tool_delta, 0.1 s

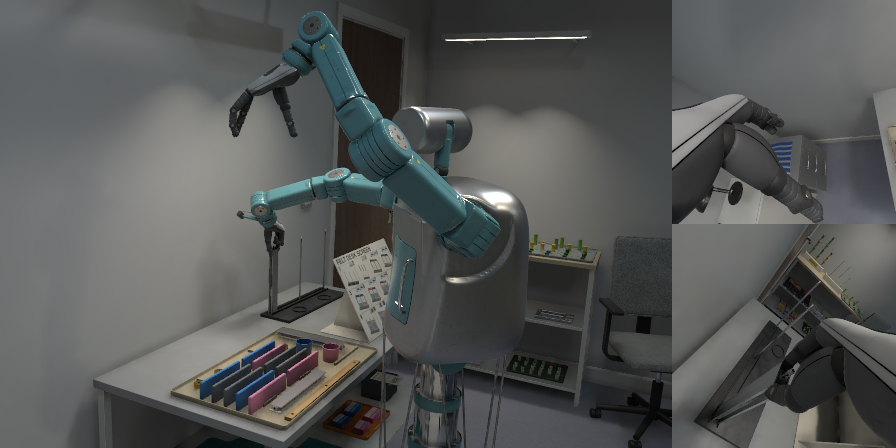R -205 506 2098, -2 100 6, 52 -4 85, 5, tips 16 32 124, 16 59 125, 6 45 63. L -145 44 1242, 0 100 0, 99 0 15, 96, tips 15 12 123, 21 -106 124, 4 -106 125. Base. Camera 750, 1 18 98, 100 -4 0

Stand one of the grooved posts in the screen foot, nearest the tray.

R500500500500500500509t500491500i499510500m500499503 L500500500 B500500500
